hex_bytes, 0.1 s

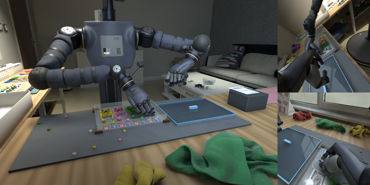R 48 295 655, 45 87 20, 39 1 -92, 1, tips 15 35 125, 16 58 126, 6 44 66, -10 41 60, -21 41 54. L 171 219 754, 0 100 0, 95 0 31, 11, tips 17 -28 107, 17 -65 108, 7 -44 74, -10 -40 66, -21 -39 59. Base. Camera 324, -1 30 95, 100 2 0

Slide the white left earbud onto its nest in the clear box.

81C80C7E482F742713FFF800800800800800800800800800800800800800800800800800800800800800E35800800800800800800800800800800800800800800800800800800
